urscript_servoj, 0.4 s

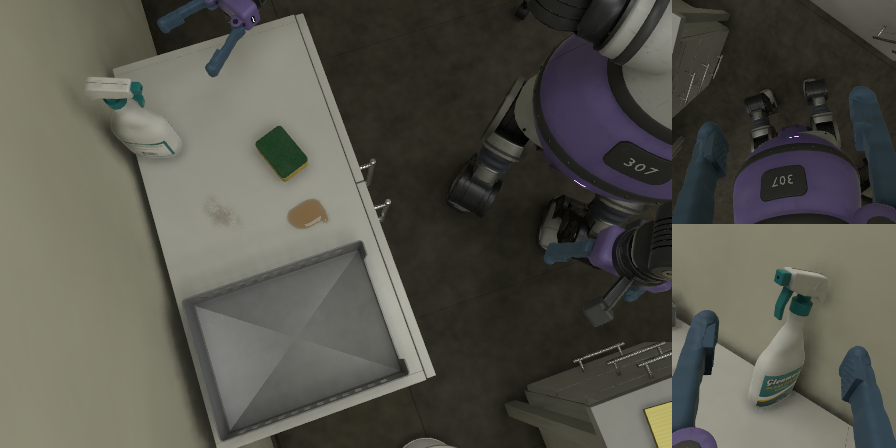R joints -63 53 71 95 -52 15 -53, 356 -773 235, 95 -31 -6, -31 -95 0, 100. L joints 107 -4 -75 71 -78 108 -101, 439 -75 311, 0 0 -100, 0 -100 0, 100. Torso joints 178. Camera 683 -347 1046, -20 -9 -98, -44 90 0
servoj([-1.0974, 0.9246, 1.2473, 1.6665, -0.9085, 0.2563, -0.9332]) # right
rq_move(0) # right
servoj([1.8699, -0.0682, -1.3109, 1.2376, -1.3548, 1.8857, -1.7614]) # left
rq_move(0) # left
set_torso([0.178])

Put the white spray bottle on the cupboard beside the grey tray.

servoj([-0.8335, 1.0081, 1.1041, 1.4301, -0.9032, 0.4611, -1.0571]) # right
rq_move(10) # right
servoj([1.8683, -0.0660, -1.3114, 1.2423, -1.3551, 1.8841, -1.7595]) # left
set_torso([0.179])
